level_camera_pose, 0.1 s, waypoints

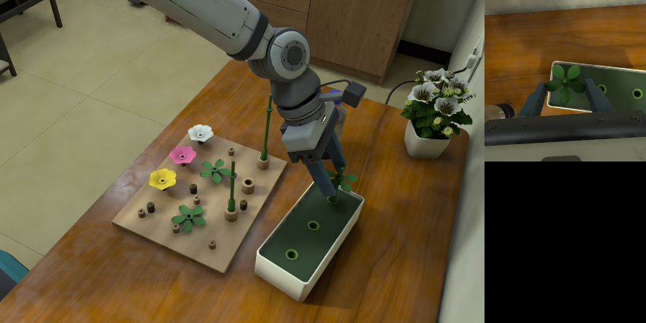R 170 517 476, 48 85 -21, -41 0 -91, 59. Camera 631, 3 72 69, 100 -4 0
R543629369548585479459500409059

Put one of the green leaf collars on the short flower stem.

R543629369548585479459500409066
